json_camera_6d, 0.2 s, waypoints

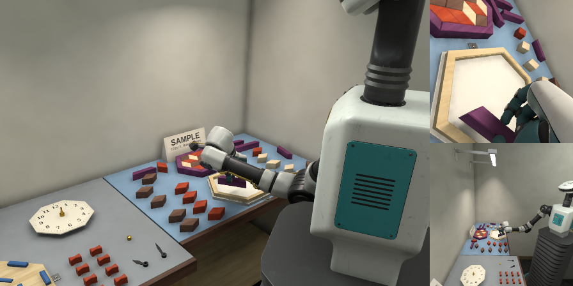R 64 134 1349, 15 93 34, 33 -37 87, 7, tips 18 31 107, 18 62 108, 6 45 63, -10 43 56, -22 41 51. Base. Camera 730, 2 -92 -39
{"arm": {"position": [0.064, 0.134, 1.349], "rotation": [-0.933, 0.018, 0.361, 0.330, -0.366, 0.870], "gripper": 0.007, "thumb": [0.018, 0.031, 0.107], "index": [0.018, 0.062, 0.108], "middle": [0.006, 0.045, 0.063], "ring": [-0.010, 0.043, 0.056], "little": [-0.022, 0.041, 0.051]}, "base": [0.000, 0.000, 0.000]}

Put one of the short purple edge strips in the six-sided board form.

{"arm": {"position": [0.063, 0.139, 1.352], "rotation": [-0.932, 0.018, 0.361, 0.330, -0.366, 0.870], "gripper": 0.000, "thumb": [0.018, 0.036, 0.104], "index": [0.019, 0.055, 0.105], "middle": [0.006, 0.045, 0.063], "ring": [-0.010, 0.042, 0.056], "little": [-0.021, 0.041, 0.052]}, "base": [0.000, 0.000, 0.000]}
